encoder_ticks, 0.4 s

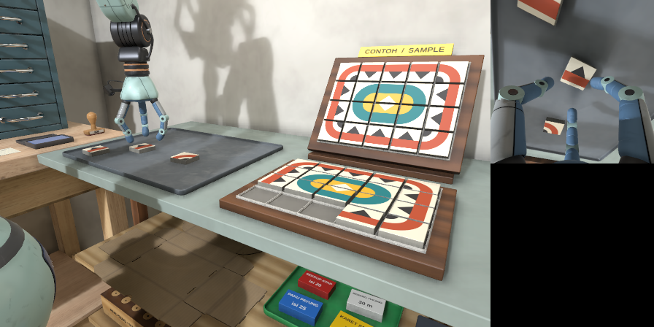R joints -23 27 106 -5 40 36, 434 186 52, 1 0 -100, 99 -17 1, 65, tips 0 -40 147, 35 20 146, -35 20 146. Torso joints 288. Base. Camera -68 -480 229, 78 54 -31, 56 -83 -1
1789,2360,3257,1993,2499,2459,65,0,-40,147,35,20,146,-35,20,146,288,0,0,2048

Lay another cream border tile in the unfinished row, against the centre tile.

1761,2390,3223,1993,2502,2446,65,0,-40,147,35,21,146,-35,21,147,288,0,0,2048
